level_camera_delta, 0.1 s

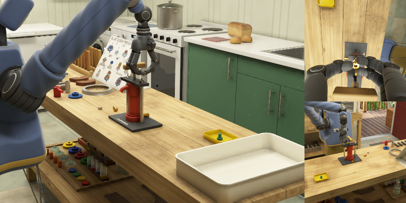R -38 492 2091, 0 100 -1, -85 0 -53, 6, tips 0 -17 159, 15 11 160, -15 13 160. Camera 742, 0 28 96, 100 0 0

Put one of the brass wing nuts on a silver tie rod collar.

R493510504500500501494t500505497i500495498m500494498
